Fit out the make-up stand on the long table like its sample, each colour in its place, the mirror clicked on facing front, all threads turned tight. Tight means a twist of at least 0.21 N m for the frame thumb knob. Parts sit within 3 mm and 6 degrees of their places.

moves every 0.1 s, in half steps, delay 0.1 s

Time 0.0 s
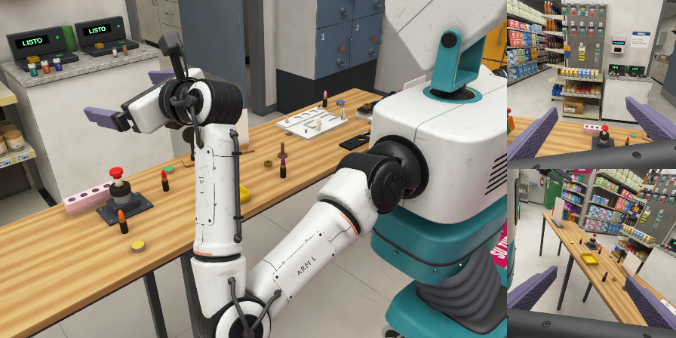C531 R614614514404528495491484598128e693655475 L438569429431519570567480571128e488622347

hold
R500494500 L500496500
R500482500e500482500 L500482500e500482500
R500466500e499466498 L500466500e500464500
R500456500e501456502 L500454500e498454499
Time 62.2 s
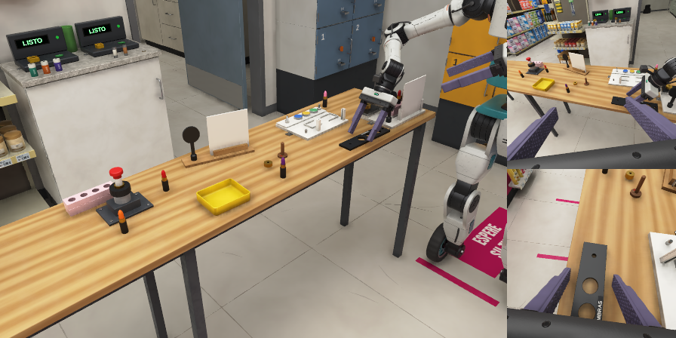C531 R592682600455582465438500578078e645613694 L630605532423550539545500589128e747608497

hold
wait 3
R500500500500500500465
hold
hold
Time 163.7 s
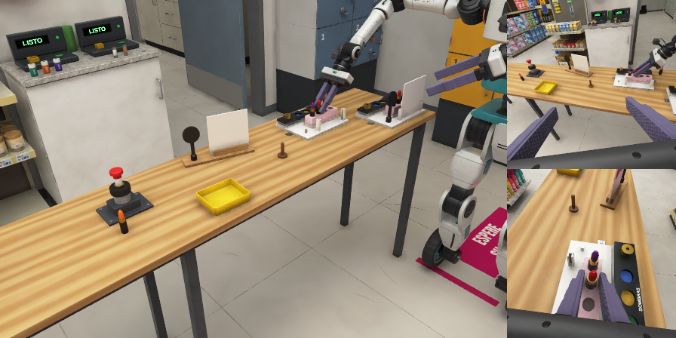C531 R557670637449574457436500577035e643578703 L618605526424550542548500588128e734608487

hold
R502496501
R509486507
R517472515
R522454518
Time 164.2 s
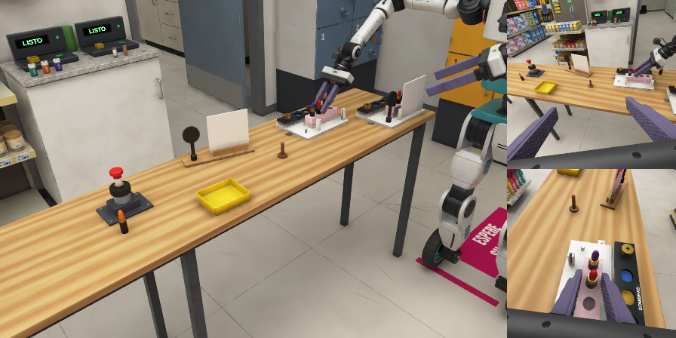C531 R558669638448574457436500577036e644577703 L618605526424550542548500588128e734608487

R524440519
R516424511
R506416502e533476517
R501420498e527486514
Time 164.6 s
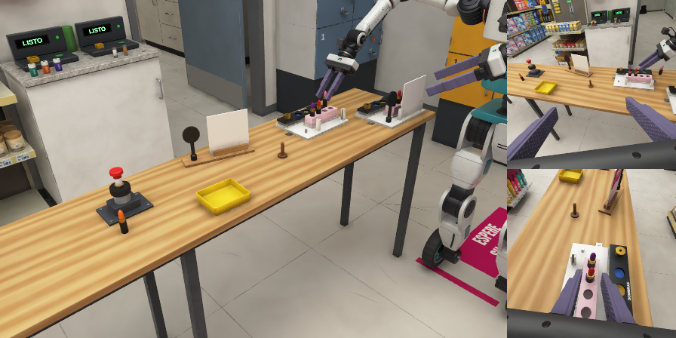C531 R562655642448574457437500577036e651568708 L618605526424550542548500588128e734608487

R498428499
R500446500
R500462500
R499482498
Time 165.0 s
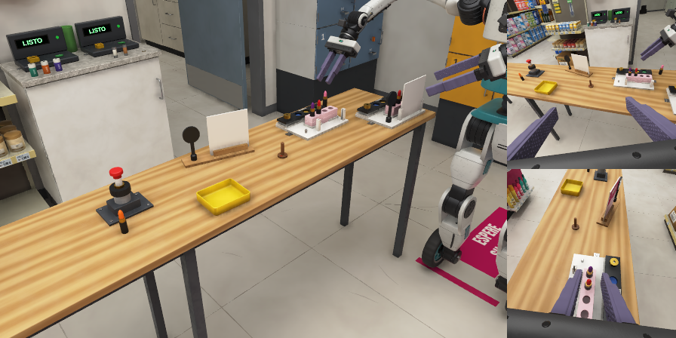C531 R562641642448574457436500577036e656565710 L618605526424550542548500588128e734608487

R498494499
hold
hold
hold
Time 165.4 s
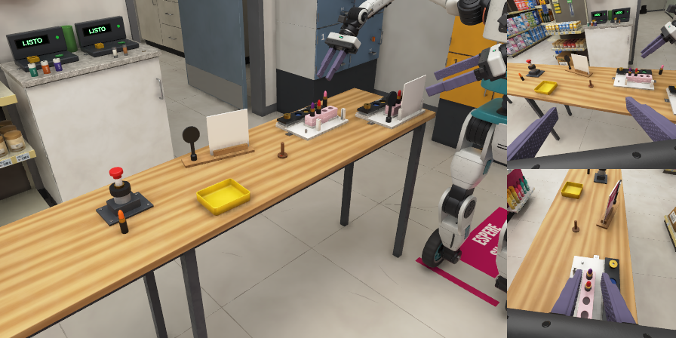C531 R562637641448574457436500577036e657565710 L618605526424550542548500588128e734608487

hold
R498502499
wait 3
B502500500
B506500500
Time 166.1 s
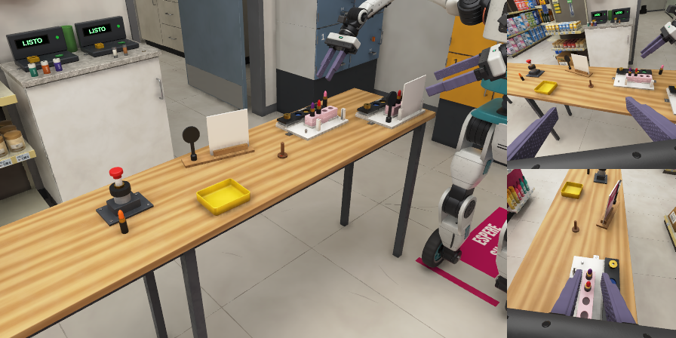C531 R562637641448574457436500577036e656565710 L618605526424550542548500588128e734608487

B513500500
B519500500
B526500500
B532500500
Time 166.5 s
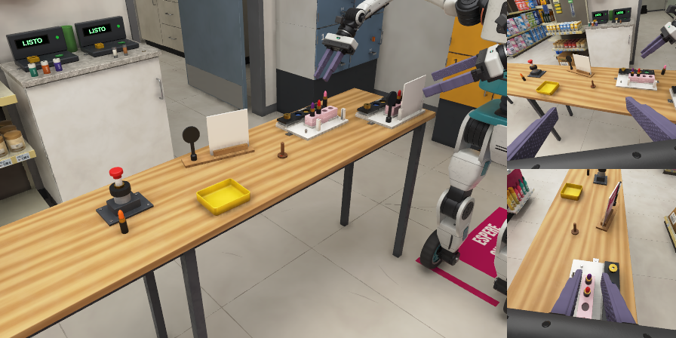C531 R558637638448574457436500577036e652565707 L614605523424550542548500588128e730608484

B537500501
B542500501
B548500500
B553500500
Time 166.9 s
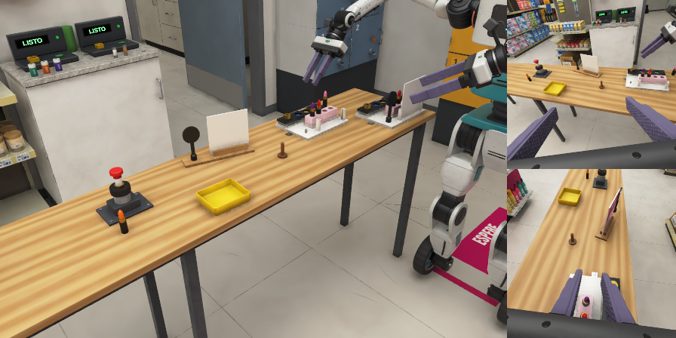C531 R548637629448574457436500577036e640565697 L604605514424550541548500588128e718608473

B556500500
B560500501
B563500501
B566500500
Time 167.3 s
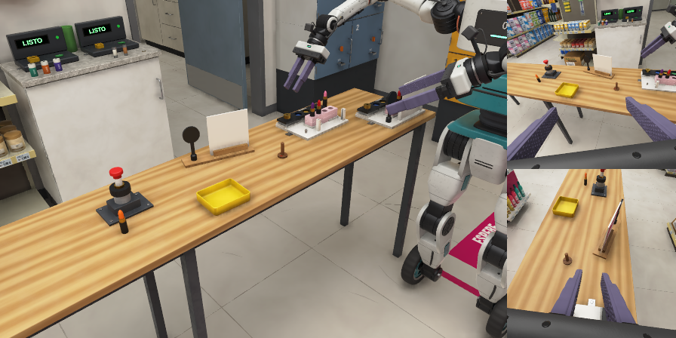C531 R526637612448574457436500577036e620565681 L583605496424550541548500588128e698608457

B568500500
B570500501
B571500501
B571500500
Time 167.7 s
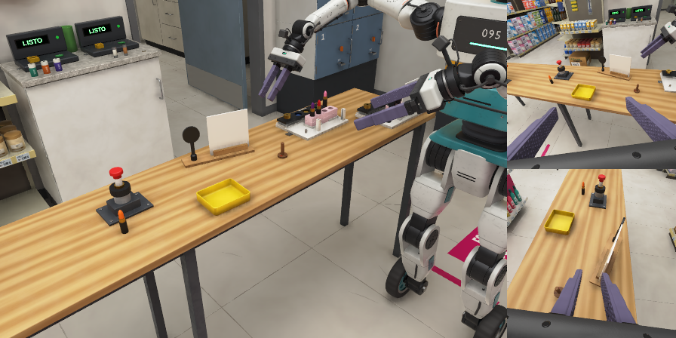C531 R502637592449574457436500577036e596565661 L559605477424550541548500588128e675608438

B570500500
B569500501
B568500501
B566500500
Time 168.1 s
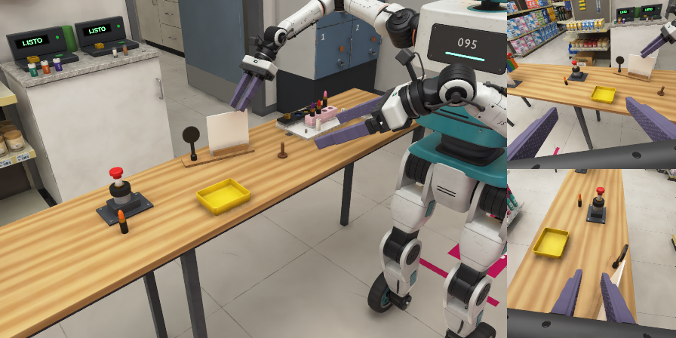C531 R478637571449574457436500577036e572565641 L535605456424550541548500588128e651608418

B563500500
B560500500
B557500501
B553500501
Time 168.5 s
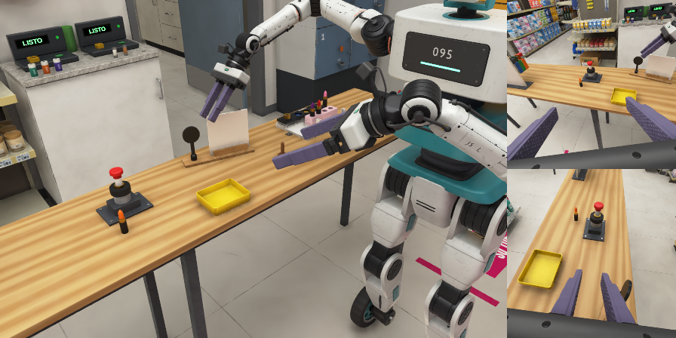C531 R456637553449574457436500577036e550565623 L513605438424550541548500588128e629608400

B548500500
B542500500
B536500500
B531500500
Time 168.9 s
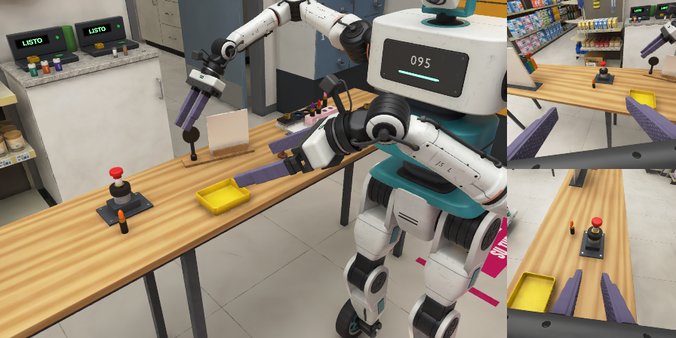C531 R439638539449574457436500577036e533565608 L496605424424550541547500588128e612608386

B526500500
B519500500
B513500500
R502498501 B506500500
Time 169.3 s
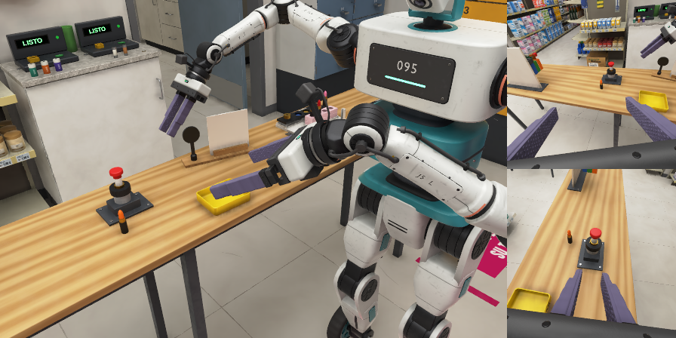C531 R430638531449574457436500577036e524565601 L487605416424550541547500588128e603608378

hold
hold
hold
hold
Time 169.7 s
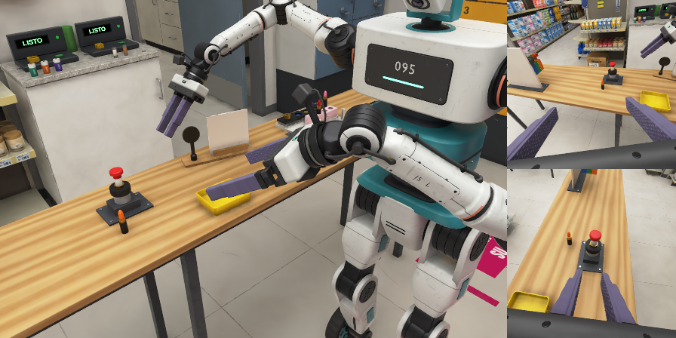C531 R429637530449574457436500577036e522565600 L486605415424550541547500588128e602608377

R499502498500500500503
R494510484
R488522468498502501505
R483536450497504503500
